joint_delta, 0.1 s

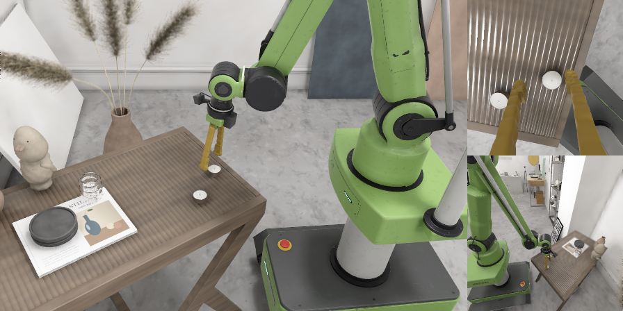R joints 13 21 159 -2 83 -157, 504 -114 61, 10 -6 -99, -58 -82 -1, 64. Torso joints 8. Camera 616 851 830, -14 -78 -61, -99 13 7

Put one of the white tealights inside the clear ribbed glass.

R515505502524516440500
